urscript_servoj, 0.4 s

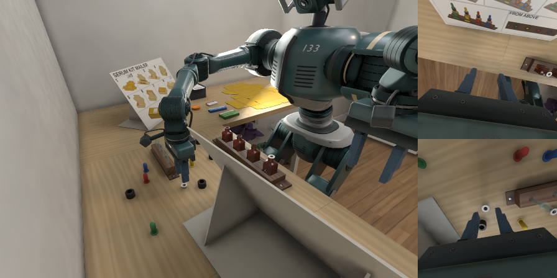R joints 87 2 -97 57 -89 82 -124, 545 14 51, 0 0 -100, 0 -100 0, 36. L joints 93 92 -74 132 102 -104 42, 292 362 194, 1 0 -100, 0 -100 0, 47. Torso joints 363. Base. Camera 708 501 454, -41 -77 -49, -87 49 -4
servoj([1.5174, 0.0331, -1.6940, 1.0020, -1.5525, 1.4355, -2.1664]) # right
rq_move(172) # right
servoj([1.6197, 1.5971, -1.2872, 2.2963, 1.7880, -1.8137, 0.7297]) # left
rq_move(145) # left
set_torso([0.363])
set_base([0.000, 0.000, 0.0000])

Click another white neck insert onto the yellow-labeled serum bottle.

servoj([1.4710, 0.0011, -1.7127, 0.9459, -1.5733, 1.3959, -2.1853]) # right
